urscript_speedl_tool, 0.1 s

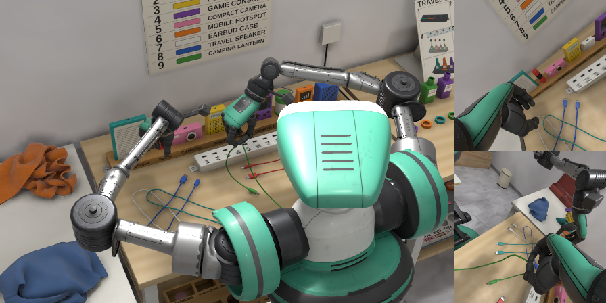R 40 1124 1266, 1 100 0, -82 1 -57, 0, tips 18 38 107, 19 50 108, 6 45 63, -10 43 56, -22 41 51. L -165 1138 1263, -1 100 0, 40 0 -92, 24, tips 15 -28 124, 21 -66 126, 4 -67 125, -12 -67 122, -28 -69 109. Base. Camera 1324, 0 67 74, 100 -1 0

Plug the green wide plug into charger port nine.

speedl(in_tool([-0.126, 0.092, 0.163, 0.00, 0.00, 0.00]), a=5) # right
rq_move(255) # right
set_thumb([0.000, 0.000, 0.000]) # right
set_index([0.000, 0.000, 0.000]) # right
set_middle([0.000, 0.000, 0.000]) # right
set_ring([0.000, 0.000, 0.000]) # right
set_little([0.000, 0.000, 0.000]) # right
speedl(in_tool([0.000, 0.000, 0.000, 0.00, 0.00, 0.00]), a=5) # left
rq_move(191) # left
set_thumb([0.000, 0.000, 0.000]) # left
set_index([0.000, 0.000, 0.000]) # left
set_middle([0.000, 0.000, 0.000]) # left
set_ring([0.000, 0.000, 0.000]) # left
set_little([0.000, 0.000, 0.000]) # left
set_base([0.000, 0.000, 0.00])
